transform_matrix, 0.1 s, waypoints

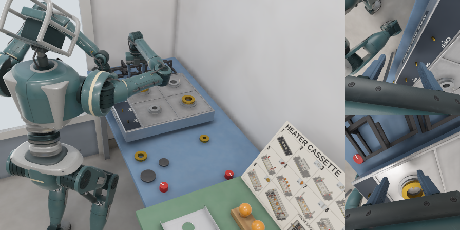R 530 -194 154, 0 0 -100, 43 -90 0, 65. L 256 -148 153, -14 -16 -98, 71 -70 1, 74. Base. Camera -885 -709 1066, 77 16 -62, 25 -97 6
right matrix: 0.900 0.435 -0.003 0.530 0.435 -0.900 0.000 -0.194 -0.003 -0.001 -1.000 0.154; gripper: 0.065
left matrix: 0.688 0.712 -0.144 0.256 0.694 -0.702 -0.156 -0.148 -0.212 0.007 -0.977 0.153; gripper: 0.074
base: 0.000 0.000 0.000

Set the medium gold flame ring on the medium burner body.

right matrix: 0.904 0.427 -0.007 0.530 0.427 -0.904 0.004 -0.194 -0.005 -0.006 -1.000 0.154
left matrix: 0.688 0.711 -0.144 0.257 0.694 -0.703 -0.156 -0.148 -0.212 0.007 -0.977 0.154
base: 0.000 -0.001 -0.027
